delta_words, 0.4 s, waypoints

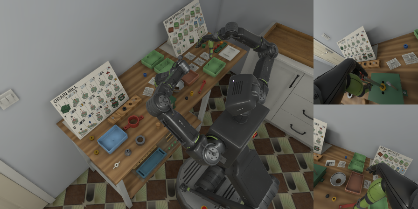R 275 971 1098, -20 97 -16, -62 0 79, 96, tips 15 -12 123, 21 106 124, 4 106 125, -13 107 122, -28 104 102. L 13 1067 902, -5 100 1, 99 5 -15, 11, tips 15 -28 124, 15 -65 126, 6 -43 74, -10 -41 65, -22 -39 59. Base. Camera 1287, -1 81 59, 100 1 0

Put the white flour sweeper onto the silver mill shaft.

R right 0 L right 1 up 19 open 10t500507500i500493500m500500500r500501501l501500500 B500500500
